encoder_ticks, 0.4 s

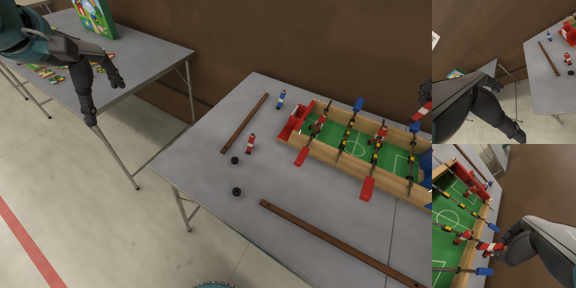R joints 90 60 -75 51 96 -53 -55, 636 -560 211, 20 -31 -93, 84 54 0, 13, tips 15 32 124, 21 60 125, 4 61 125. L joints 86 59 -49 131 71 -103 61, 446 244 320, -2 0 -100, -100 0 2, 96, tips 15 12 123, 21 -106 124, 4 -106 125. Torso joints 267. Base. Camera 158 6 557, 63 5 -77, 8 -100 0
3073,2734,1200,2625,3137,1447,1424,13,15,32,124,21,60,125,4,61,125,3029,2715,1491,3538,2851,878,2746,96,15,12,123,21,-106,124,4,-106,125,267,0,0,2048

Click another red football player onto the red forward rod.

3074,2734,1199,2625,3136,1446,1425,0,15,47,119,21,51,121,4,55,122,3029,2715,1492,3540,2851,878,2748,96,15,12,123,21,-106,124,4,-106,125,267,-9,2,2030
